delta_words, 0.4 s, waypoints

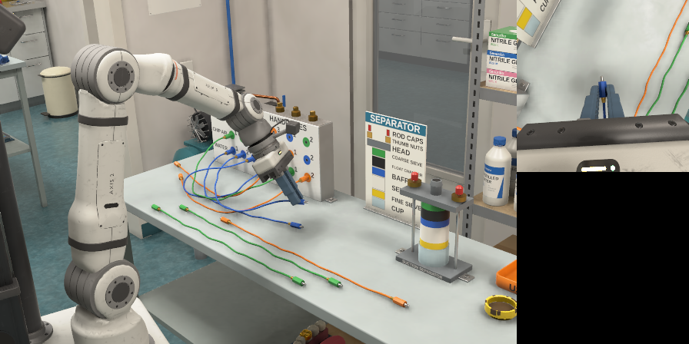R 46 634 1423, 47 87 -17, -32 -1 -95, 11. Base. Camera 722, -2 37 93, 100 6 0

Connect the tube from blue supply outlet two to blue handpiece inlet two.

R left 12 up 25 away 75 ccw 27 close 11 B500500500
